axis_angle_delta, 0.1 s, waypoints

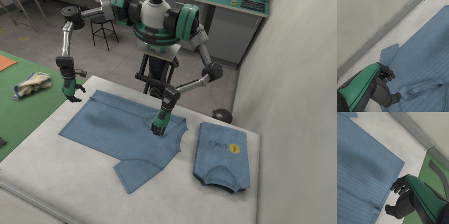R 539 -247 118, -39 0 -92, 92 -1 -39, 42, tips 15 18 124, 21 75 125, 4 75 126, -13 76 121, -28 78 109. L 538 253 105, -10 -2 -100, -99 12 9, 42, tips 15 -18 124, 21 -75 125, 4 -75 125, -13 -76 122, -27 -78 109. Base. Camera 943 418 856, -56 -16 -81, -37 92 7

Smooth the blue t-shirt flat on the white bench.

right position: 0.0 0.0 0.0; gripper: 4.2; thumb: 0.0 0.0 0.0; index: 0.0 0.0 0.0; middle: 0.0 0.1 0.0; ring: 0.0 0.0 0.0; little: 0.0 0.0 0.0
left position: -1.7 0.0 -1.3; rotation: -0.15 -0.90 -0.42 5.9; gripper: 4.2; thumb: 0.0 0.0 0.0; index: 0.0 0.0 0.0; middle: 0.0 0.0 0.0; ring: 0.0 0.0 0.0; little: 0.0 0.0 0.0
base: 0.0 0.0 0.1
